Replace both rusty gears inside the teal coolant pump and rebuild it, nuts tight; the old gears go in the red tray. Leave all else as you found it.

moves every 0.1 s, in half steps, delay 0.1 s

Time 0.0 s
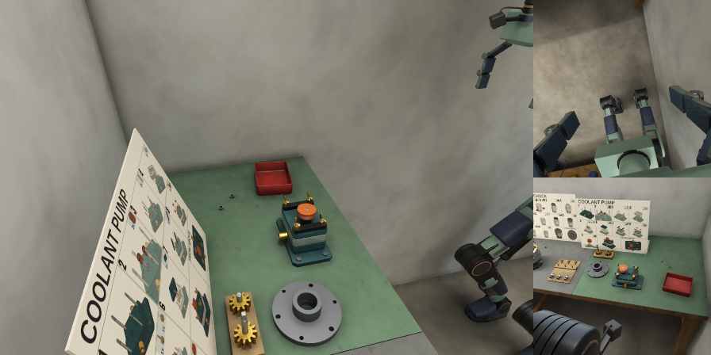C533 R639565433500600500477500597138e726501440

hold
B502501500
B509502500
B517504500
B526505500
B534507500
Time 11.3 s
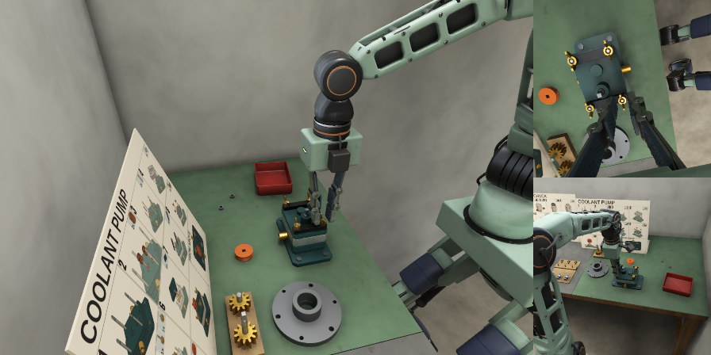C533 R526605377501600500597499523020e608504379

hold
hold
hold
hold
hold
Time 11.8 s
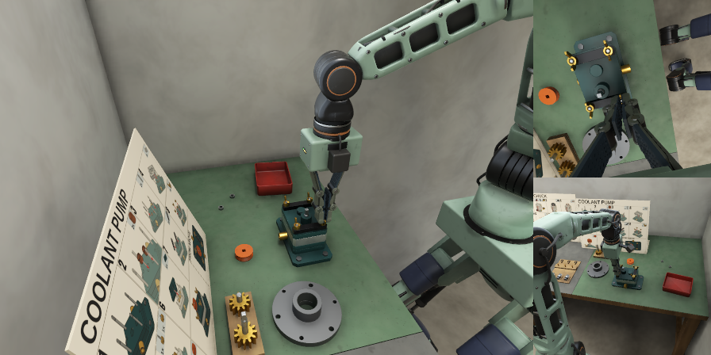C533 R526605377501600500597499522003e607504379

hold
hold
R500500500500454500500
R500500500500406500500
R500500500500390500500
R500500500500388500500
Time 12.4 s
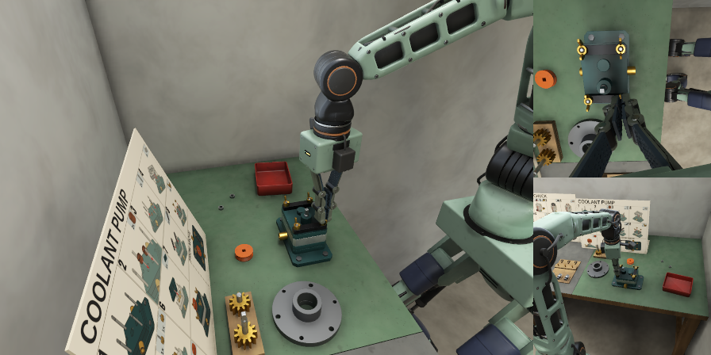C533 R526605377500600500585499553002e608504380

R500500500500388500500
R500500500500388500500
R500500500500388500500
R500500500500388500500
R500500500500388500500
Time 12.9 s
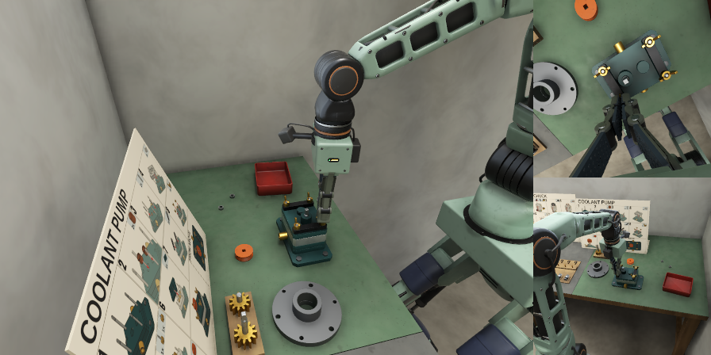C533 R526605377500600500496500600002e608504382

R500500500501390498500
R500500500501388498500
R500500500500390500500
R500500500500388500500
R500500500500388500500
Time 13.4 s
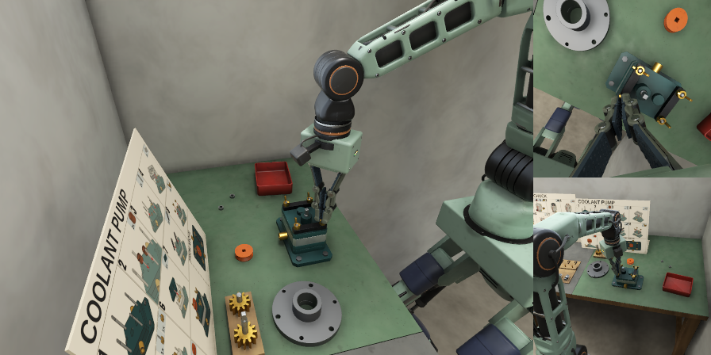C533 R526605377500600500411500545002e607504384

R500500500500388500500e499500497
R500500500500396500500
R500500500500436500500
R500500500500478500500
R500500500500496500500
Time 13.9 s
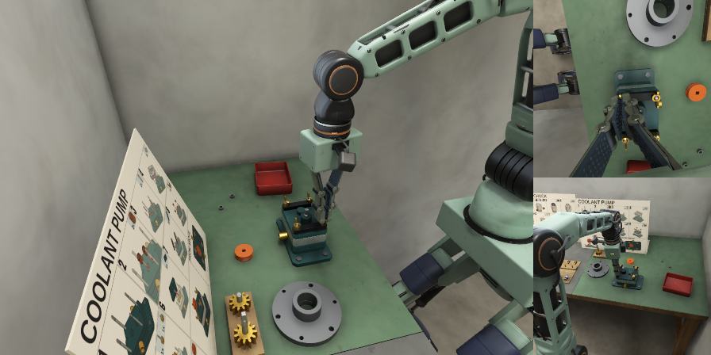C533 R526605377500600500408500460002e607504385

hold
R500500500500500500510
R500500500500500500506
hold
hold
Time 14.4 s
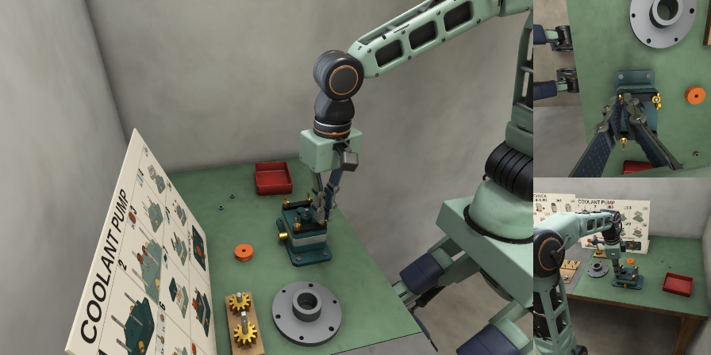C533 R526605377500600500410500456012e607504385

R500498500
R500488500
R497480497
R488480492
R478484484500500500488
